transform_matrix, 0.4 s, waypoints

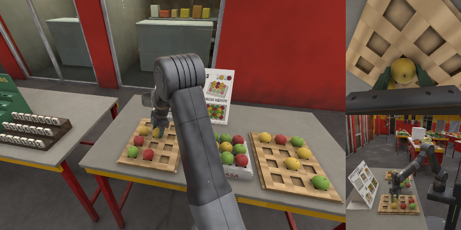R 409 497 22, -5 19 -98, -38 -91 -16, 55. Base. Camera -97 52 626, 67 45 -59, 56 -83 0
matrix: 0.923 -0.381 -0.049 0.409 -0.366 -0.911 0.192 0.497 -0.118 -0.160 -0.980 0.022; gripper: 0.055
base: 0.000 0.000 0.000

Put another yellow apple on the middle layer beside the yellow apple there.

matrix: 0.925 -0.379 -0.037 0.410 -0.365 -0.911 0.189 0.491 -0.105 -0.162 -0.981 0.040; gripper: 0.052
